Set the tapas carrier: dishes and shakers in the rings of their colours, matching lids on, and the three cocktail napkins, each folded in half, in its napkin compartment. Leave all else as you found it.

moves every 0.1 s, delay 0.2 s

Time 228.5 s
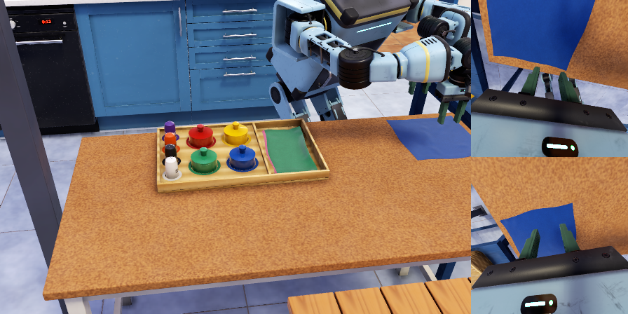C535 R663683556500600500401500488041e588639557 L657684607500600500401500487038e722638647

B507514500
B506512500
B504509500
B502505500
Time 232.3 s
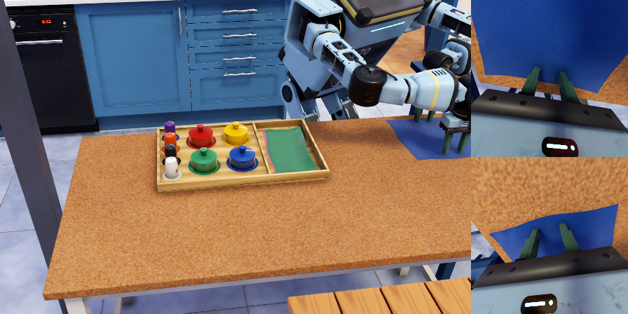C535 R671713559500600500401500489041e595654560 L665713610500600500401500489038e731654650

R500504500 L500503500
R500503500 L500503500
R500503500 L500503500
R500504500500500500497 L500504500
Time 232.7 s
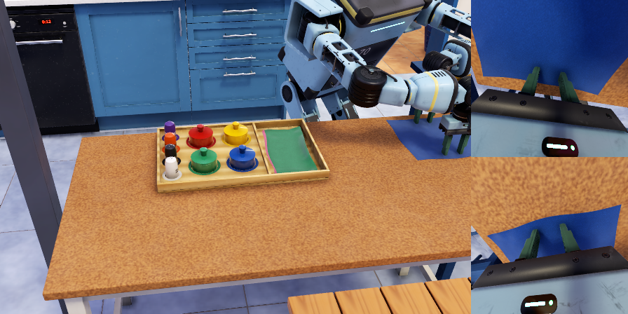C535 R671714559500600500401500489041e595655560 L665714610500600500401500489038e731655651

R500504500500500500509
L500503500
R500504500500500500495 L500503500500500500497
hold
L500503500500500500497
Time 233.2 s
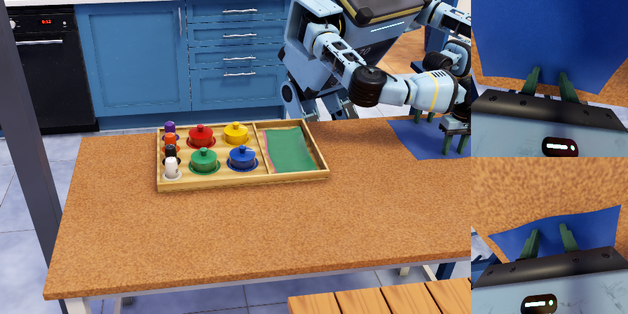C535 R671714559500600500401500489040e595655560 L665714610500600500401500489038e731655651

hold
R500503500501500500494 L501503500500500500497
hold
hold
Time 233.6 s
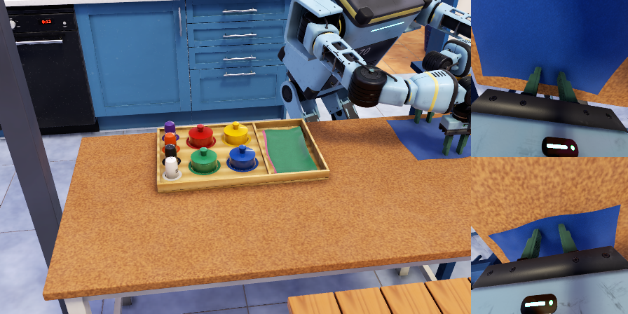C535 R671714559500600500401500489030e595655560 L664714610500600500401500489031e731655651

R500504500
R500504500500500500495 L501503500500499500494
hold
hold
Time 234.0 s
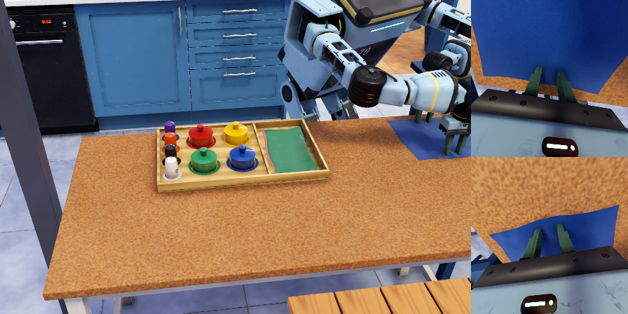C535 R671714559500600500401500489026e595655560 L665714610500600500401500489025e731655651

R500503500
R500503500500500500494 L500503500500500500495
hold
R500504500
hold
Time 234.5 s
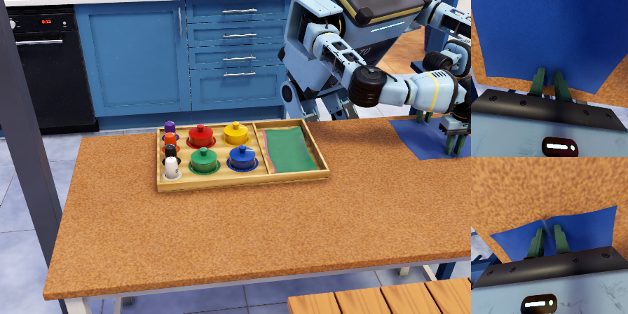C535 R671714559500600500401500489020e595655560 L665714610500600500401500488021e731655651

R500503500500500500494 L500504500500500500494
hold
R500504500 L500503501
hold
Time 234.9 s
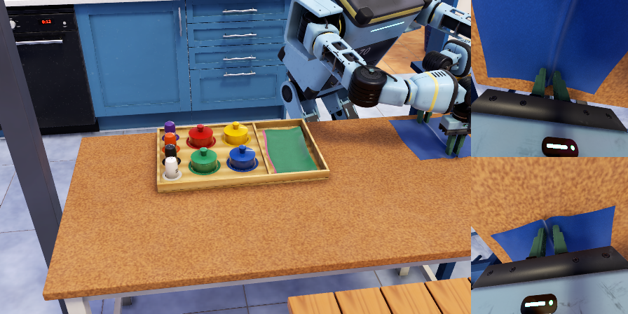C535 R671714559500600500401500489015e595655560 L665714610500600500401500488015e731655651

R500504500501500500495 L501503500501500500495
hold
R500503500
hold
R500504500500500500497 L500504500500500500497
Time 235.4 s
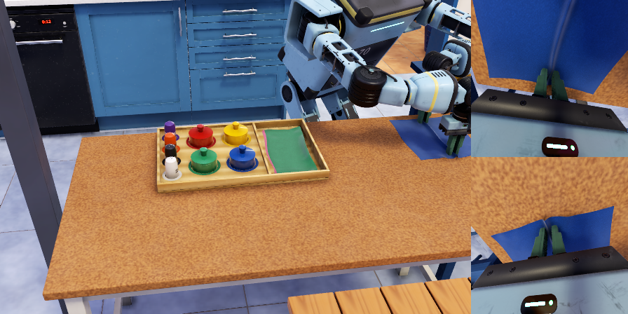C535 R671714559500600500401500489011e595655560 L665714610500600500401500488011e731655650

L500503500500500500497
R500504500500500500497
hold
R500503500 L500504500500501500497
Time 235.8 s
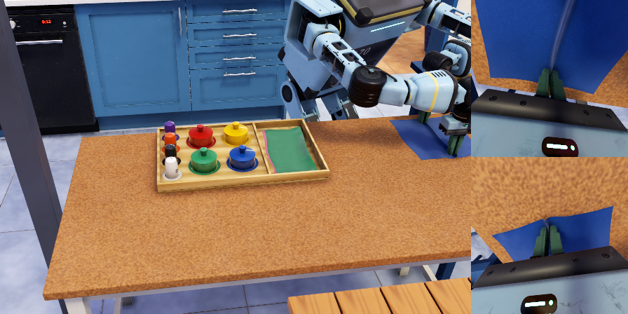C535 R671714559500600500401500489002e595655560 L665714610500600500401500488006e731655650

hold
R500504500500500500497 L500503501
hold
L500503500500500500497
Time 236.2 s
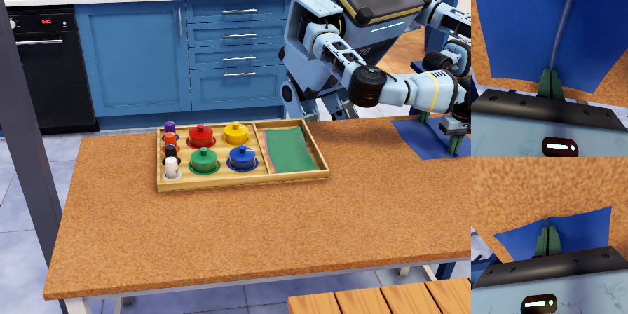C535 R671714559500600500401500489002e595655560 L665714610500600500401500489002e731655650

R500503500500500500504 L500503500500500500504
hold
hold
hold
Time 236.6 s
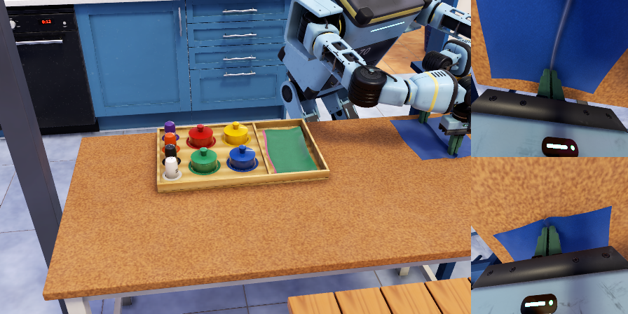C535 R671714559500600500401500489002e595655560 L665714610500600500401500489002e731655650

hold
R500501500 L500502501
R500499500 L500499501
R500494500 L500494500
R500488500 L500488500
R500483500 L500483500
R500480500 L500480500
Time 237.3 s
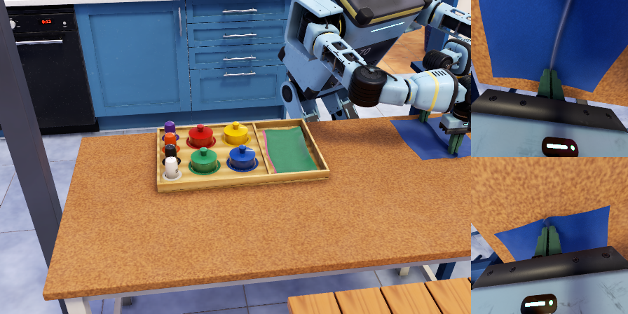C535 R671712559500600500401500489002e595653560 L665712610500600500401500489002e731654650

R500479500 L500479501
R500478500 L500479500
R500478500 L500479500501499500500
R499479500 L500478500
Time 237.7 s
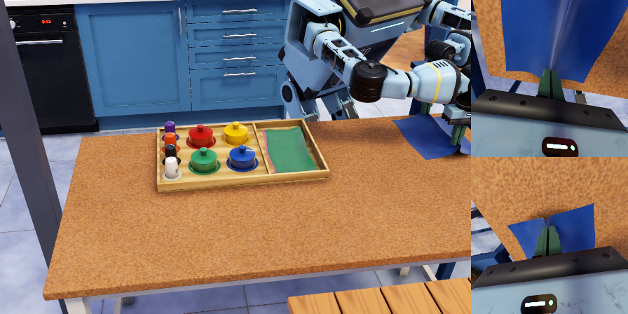C535 R671702559500600500401500489002e595649559 L665702610500600499401500489002e731649650

R499479500 L500478500
R500479500 L500479500e499485498
R500478500 L500479500
R500478500 L500479500
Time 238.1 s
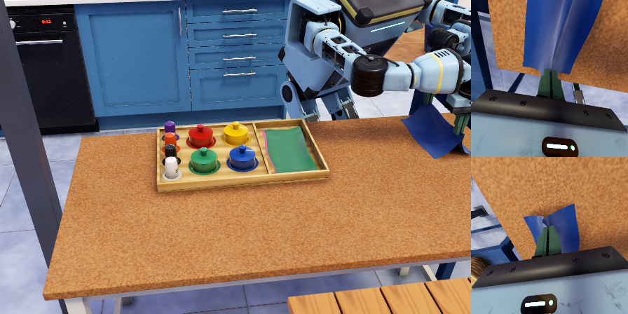C535 R671693559500600500401500489002e595644558 L665693610500600500401500488002e731643649

R500479500 L500479500
R500479500 L500478500
R500479500 L500478500
R500479500 L500479500
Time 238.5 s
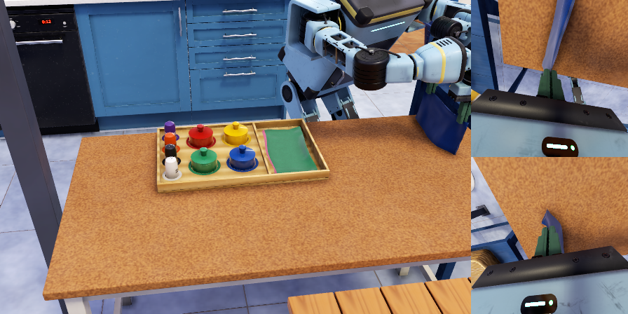C535 R671683559500600500401500489002e595639559 L665683610500600500401500488002e731638649

R500483500 L500483500
R500486500 L500487500
R500491500 L500491500
R500495500 L500494500
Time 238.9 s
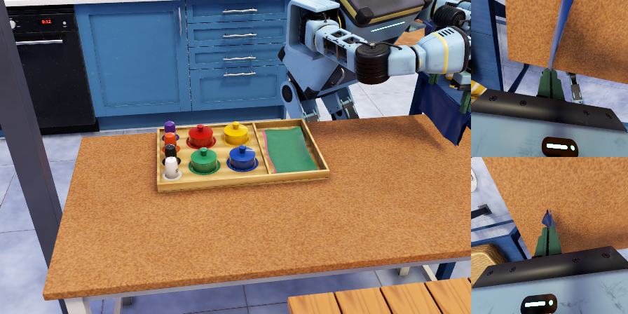C535 R671675559500600500401500489002e596635559 L665675610500600500401500488002e730634648

hold
R500499500
hold
hold
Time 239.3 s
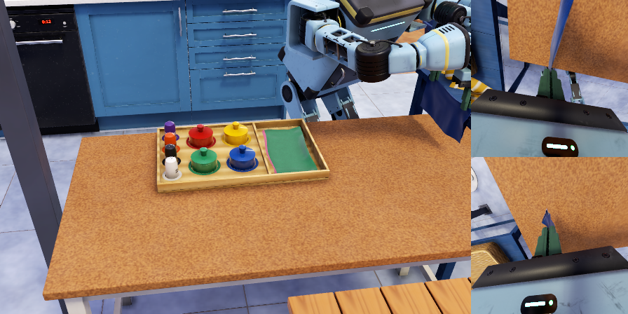C535 R671674559500600500401500489002e596635559 L665674610500600500401500488002e730633648

hold
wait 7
B499498500
B498496500
B497493500
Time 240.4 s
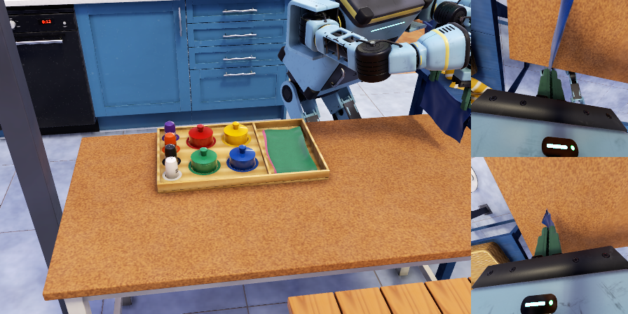C535 R671674559500600500401500489002e596635559 L665674610500600500401500488002e730633648

B495489500
B493486500
B492483500
B491481500
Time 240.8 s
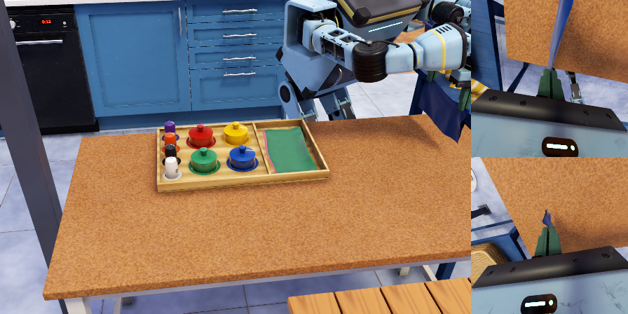C535 R667674558500600500401500489002e591635558 L661674609500600500401500488002e725633648

B490478500
B489476500
B488473500
B487471500
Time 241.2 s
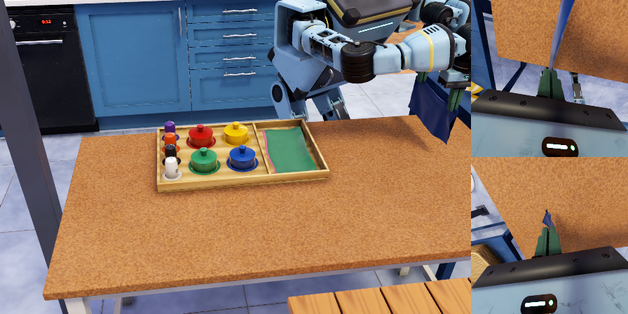C535 R656674556500600500401500489002e581635557 L649674608500600500401500488002e715633646

B485469500
B484468500
B484466500
B484464500
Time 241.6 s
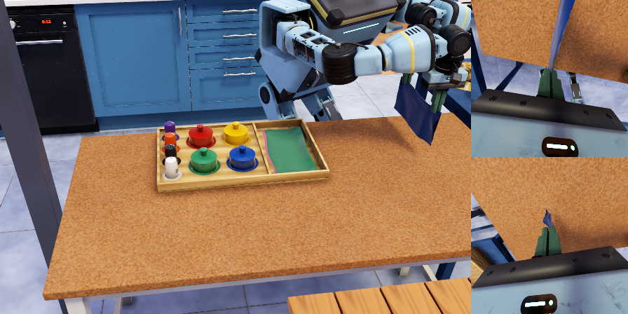C535 R643674554500600500401500489002e566635554 L637674606500600500401500488002e700633644

R500500499 B483463500
B483463499
B482462499
B482461500
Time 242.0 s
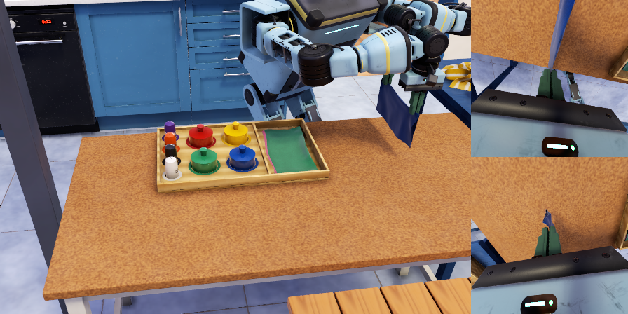C535 R625674551500600500401500489002e548635552 L619674603500600500401500488002e682633641

B482461500
B482461500
B482462500
B482462500
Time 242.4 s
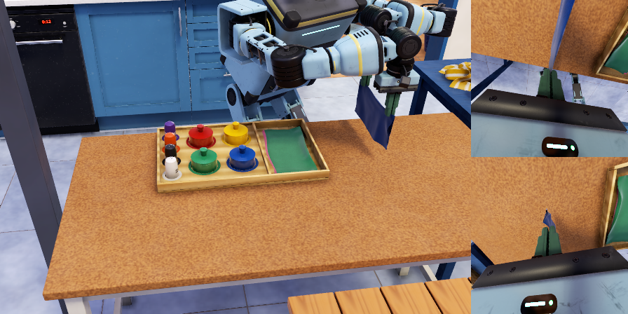C535 R606674549500600500401500489002e529635549 L600674600500600500401500488002e664633638

B483463500
B483464500
B484465500
B485467500
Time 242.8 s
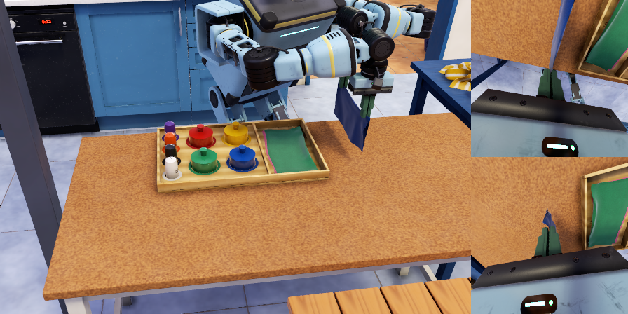C535 R588674546500600500401500489002e511635546 L582674597500600500401500488002e646633635

B485468500
B486470500
B487473500
B488475500
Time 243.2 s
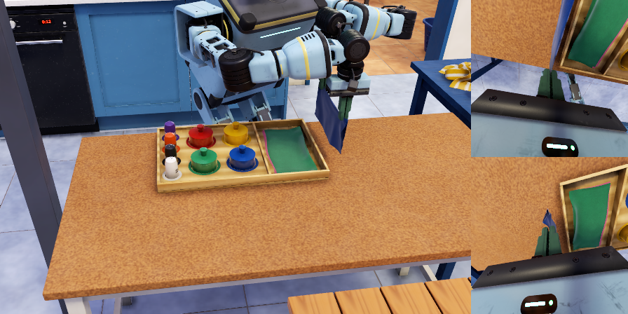C535 R572674543500600500401500489002e496635544 L566674595500600500401500488002e630633633

B490477500
B491480500
B492483500
B493486500
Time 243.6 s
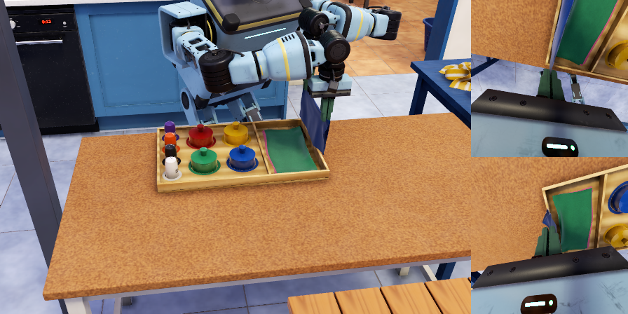C535 R559674541500600500401500489002e485635542 L553674593500600500401500488002e619633631

B494488500
B496491500
B498494500
hold
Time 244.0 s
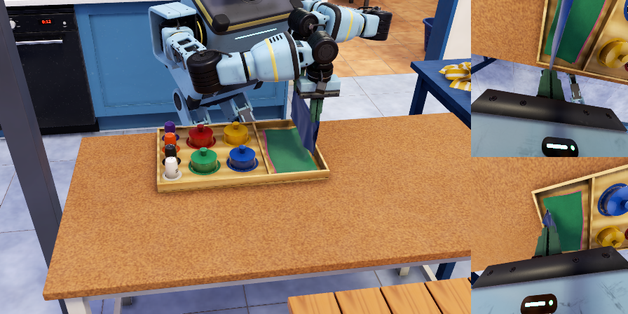C535 R554674541500600500401500489002e479635541 L548674592500600500401500488002e613633630

hold
hold
hold
hold
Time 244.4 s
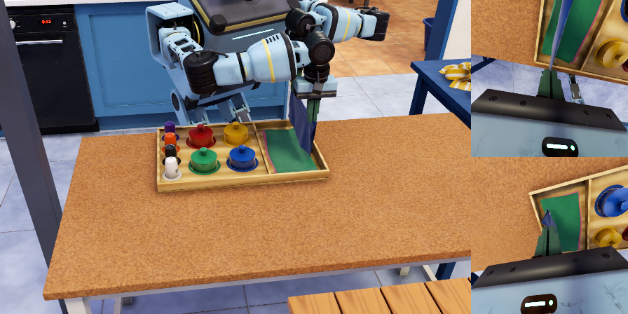C535 R553674540500600500401500489002e478635541 L547674592500600500401500488002e613633630

hold
hold
hold
hold
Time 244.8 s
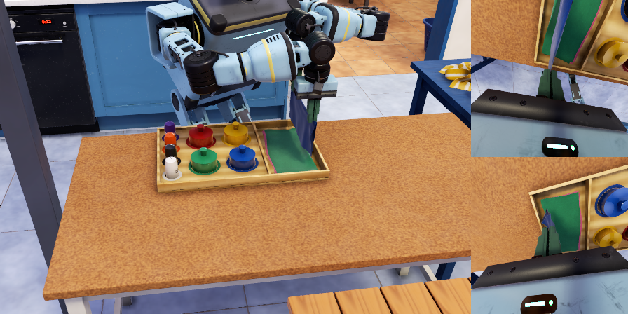C535 R553674540500600500401500489002e478635541 L547674592500600500401500488002e613633630

hold
hold
hold
hold
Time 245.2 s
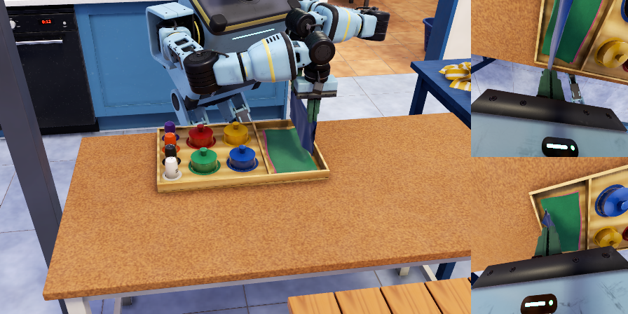C535 R553674540500600500401500489002e478635541 L547674592500600500401500488002e613633630

hold
hold
hold
hold
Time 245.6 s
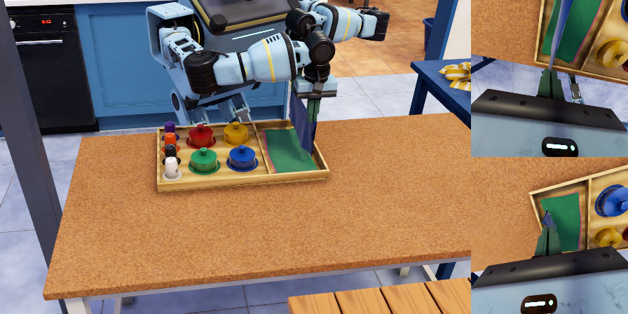C535 R553674540500600500401500489002e478635541 L547674592500600500401500488002e613633630

R501500499 L501500499
R502501498 L502501498
R504501497 L504501497
R505502496 L506502496500501500500
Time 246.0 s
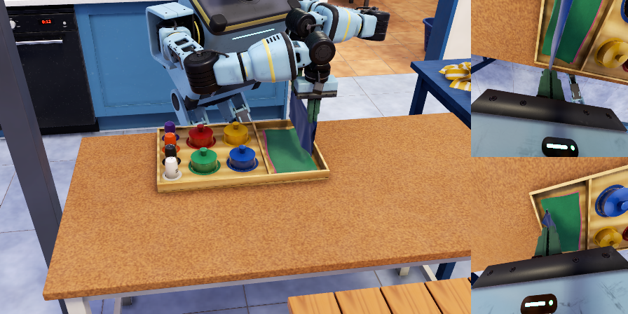C535 R553674540500600500401500489002e479635541 L547674591500600500401500488002e613633630

R507502494500501500500 L509502494
R509503492 L510503492
R509504492 L510505492500501500500
R508506493499501500500 L510506493
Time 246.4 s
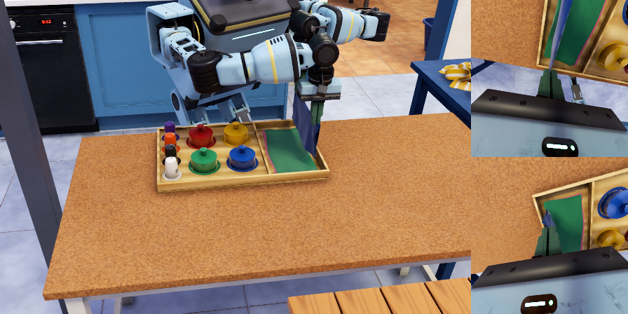C535 R557675537500600500401500490002e482635542 L551675588500600501401500489002e614634631

R506507496 L507507496
R504507499500500500500 L504507498
R502505500 L502506500
R501504500 L501504500
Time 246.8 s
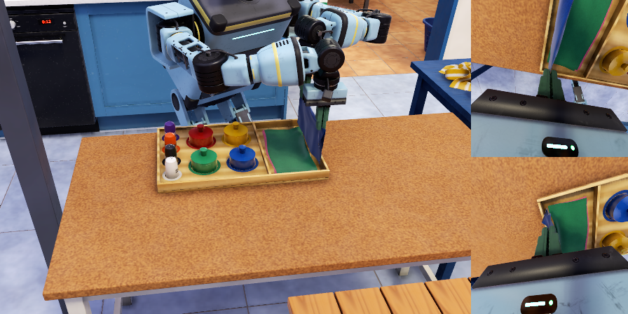C535 R559678535500600500400500490002e484636543 L554678587500600500400500490002e615636632

R500502500
hold
hold
hold
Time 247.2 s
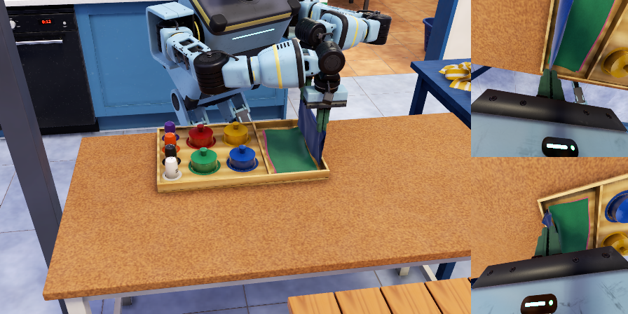C535 R559679535500600500400500490002e484636543 L554679587500600500400500490002e615637632

hold
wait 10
R499500500 L499501500
R497501500 L497501500500500499500
R495502499500500499500 L494502499
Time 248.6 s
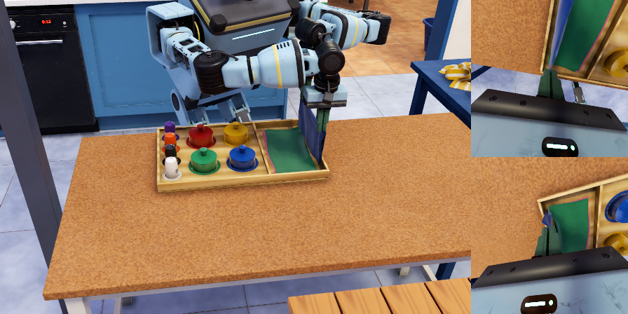C535 R559679535500600500400500490002e484636543 L554679587500600500400500490002e615637632

R492503498500500498500 L492502499500500498500
R490504499501500497500 L490504499500500497500
R488506499501500497500 L488506499500500497500
R487507499501500497500 L487507498500501497500
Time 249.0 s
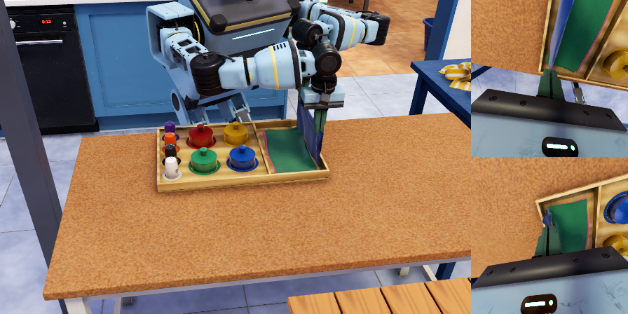C535 R556680535502600500400502490002e479638541 L551680586502600500401502490002e612636629

R487508498501500497500 L488508498500500497500
R488509498500500497500 L488509499500500497500
R489509499500500497500 L488509499500500497500
R489509499501500497500 L489510499500500497500
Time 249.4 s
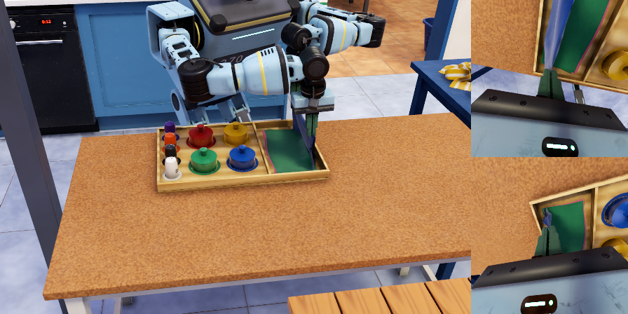C535 R551683534507600501401507490002e471641538 L546683586507600500401507490002e607637625

R489510499501500497500 L489510499501500497500
R490510498500500497500 L489510498501500497500
R489511498500500497500 L489510498500500497500
R490511499501500497500 L489511499500500498500
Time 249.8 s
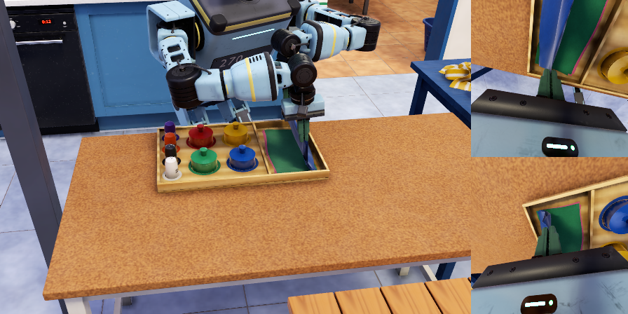C535 R545688534512599501401512490002e464644537 L540688585513599502401513490002e602638620

R490511499501500497500 L490511499500500498500
R490511499500500497500 L491511499500500498500
R490511499500500498500 L490511499500500497500
R491511499500500498500 L490511499500500497500e488501493
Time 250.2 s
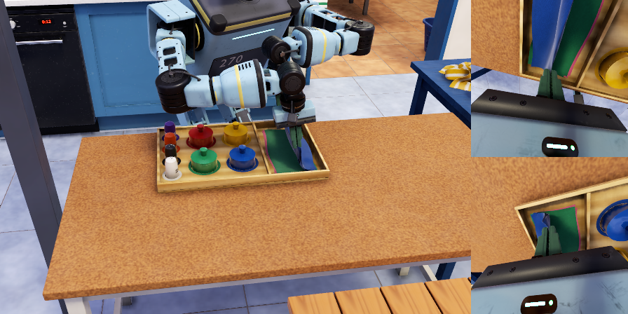C535 R541693533516599501402517491002e456648536 L536693585516599501402516490002e597640617

R491511499500500498500 L491511499500500498500e489501494
R491512499501500497500 L491512499500500498500
R491513499 L491512499500500498500
R491512498500500498500 L492512499500500498500
